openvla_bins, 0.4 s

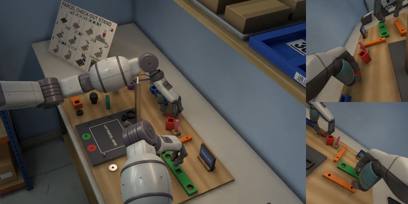R 54 224 1243, 1 75 66, 89 -31 33, 36, tips 21 30 153, 30 86 154, 5 85 155. L 70 52 1517, 2 78 63, -84 -33 44, 14, tips 22 -41 153, 30 -76 155, 6 -75 155. Base. Camera 1057, 3 -76 -65

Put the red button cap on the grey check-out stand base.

97 121 145 130 131 127 70 128 127 129 128 128 128 128 128 128 128 128 128 128 128 128 0 128 127 128 128 129 127 128 129 128 128 128 128
